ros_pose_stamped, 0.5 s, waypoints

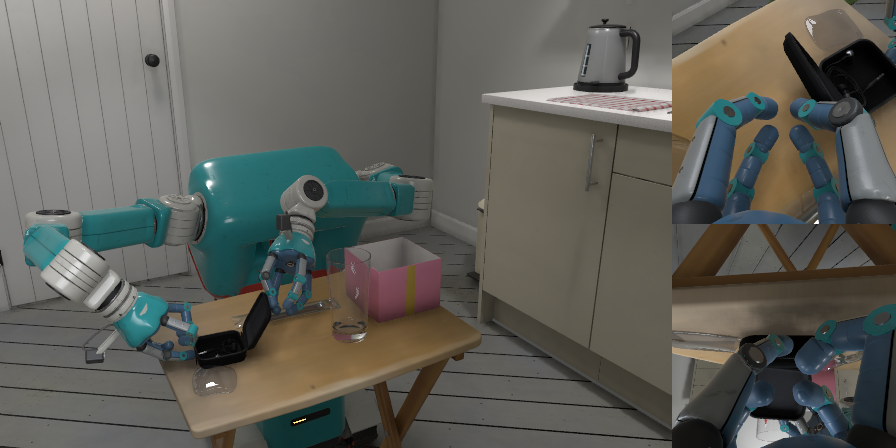R 622 -368 17, 8 65 -76, -65 61 46, 6, tips 0 0 123, 19 0 91, 0 19 91, -19 0 91. L 629 -209 64, 61 -48 -63, -9 -83 55, 18, tips 0 16 123, 16 0 123, 0 -16 123, -16 0 123. Camera 1464 -526 503, -85 42 -32, 45 89 -2
right_pose: {position: {x: 0.6224, y: -0.3677, z: 0.0170}, orientation: {x: -0.312, y: 0.884, z: 0.313, w: 0.154}}
right_gripper: {position: 0.0056}
right_thumb: {thumb_x: 0.0000, thumb_y: 0.0000, thumb_z: 0.1232}
right_index: {index_x: 0.0192, index_y: 0.0000, index_z: 0.0912}
right_middle: {middle_x: 0.0000, middle_y: 0.0190, middle_z: 0.0911}
right_ring: {ring_x: -0.0192, ring_y: 0.0000, ring_z: 0.0909}
left_pose: {position: {x: 0.6290, y: -0.2095, z: 0.0637}, orientation: {x: 0.900, y: 0.053, z: 0.323, w: 0.287}}
left_gripper: {position: 0.0178}
left_thumb: {thumb_x: 0.0000, thumb_y: 0.0156, thumb_z: 0.1229}
left_index: {index_x: 0.0156, index_y: 0.0000, index_z: 0.1231}
left_middle: {middle_x: 0.0000, middle_y: -0.0156, middle_z: 0.1231}
left_ring: {ring_x: -0.0156, ring_y: 0.0000, ring_z: 0.1231}

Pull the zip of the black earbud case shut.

right_pose: {position: {x: 0.6224, y: -0.3678, z: 0.0169}, orientation: {x: -0.311, y: 0.884, z: 0.313, w: 0.154}}
right_gripper: {position: 0.0051}
right_thumb: {thumb_x: 0.0000, thumb_y: 0.0001, thumb_z: 0.1231}
right_index: {index_x: 0.0193, index_y: 0.0000, index_z: 0.0911}
right_middle: {middle_x: 0.0000, middle_y: 0.0191, middle_z: 0.0910}
right_ring: {ring_x: -0.0195, ring_y: 0.0000, ring_z: 0.0905}
left_pose: {position: {x: 0.6286, y: -0.2136, z: 0.0670}, orientation: {x: 0.899, y: 0.049, z: 0.326, w: 0.289}}
left_gripper: {position: 0.0179}
left_thumb: {thumb_x: 0.0000, thumb_y: 0.0159, thumb_z: 0.1230}
left_index: {index_x: 0.0151, index_y: 0.0000, index_z: 0.1231}
left_middle: {middle_x: 0.0000, middle_y: -0.0151, middle_z: 0.1231}
left_ring: {ring_x: -0.0151, ring_y: 0.0000, ring_z: 0.1231}
